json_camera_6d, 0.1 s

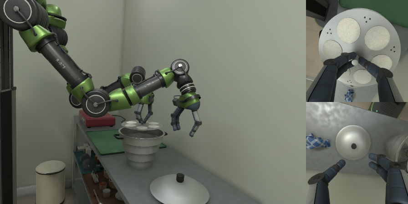R 123 109 801, -14 97 19, -69 -23 69, 55, tips 0 -37 146, 12 36 147, -12 36 147. L -52 95 1049, -14 99 7, 76 6 65, 4, tips 0 11 145, 12 -9 147, -12 -11 146. Base. Camera 464, 7 -99 -13
{"right": {"position": [0.123, 0.109, 0.801], "rotation": [-0.710, 0.033, -0.703, -0.690, -0.230, 0.686], "gripper": 0.055, "thumb": [0.000, -0.037, 0.146], "index": [0.012, 0.036, 0.147], "middle": [-0.012, 0.036, 0.147]}, "left": {"position": [-0.052, 0.095, 1.049], "rotation": [-0.638, -0.147, 0.756, 0.757, 0.061, 0.650], "gripper": 0.004, "thumb": [0.000, 0.011, 0.145], "index": [0.012, -0.009, 0.147], "middle": [-0.012, -0.011, 0.146]}, "base": [0.000, 0.000, 0.000]}

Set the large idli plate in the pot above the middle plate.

{"right": {"position": [0.123, 0.113, 0.801], "rotation": [-0.710, 0.033, -0.703, -0.690, -0.230, 0.686], "gripper": 0.055, "thumb": [0.000, -0.037, 0.146], "index": [0.012, 0.036, 0.146], "middle": [-0.012, 0.036, 0.146]}, "left": {"position": [-0.051, 0.098, 1.050], "rotation": [-0.637, -0.148, 0.756, 0.757, 0.061, 0.650], "gripper": 0.000, "thumb": [0.000, 0.002, 0.141], "index": [0.012, -0.002, 0.144], "middle": [-0.012, -0.003, 0.142]}, "base": [0.000, 0.000, 0.000]}
